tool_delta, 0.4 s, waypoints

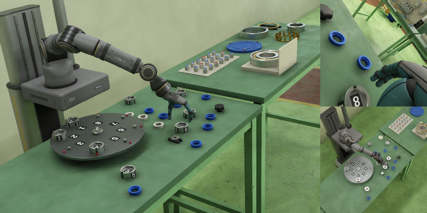R 9 727 1504, -1 100 0, 94 1 -35, 68, tips 13 -1 105, 20 80 106, 5 80 106. Base. Camera 783, -4 41 91, 100 9 0

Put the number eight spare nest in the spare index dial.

R501504505499500498501t500500500i500500500m500501500 B500500499
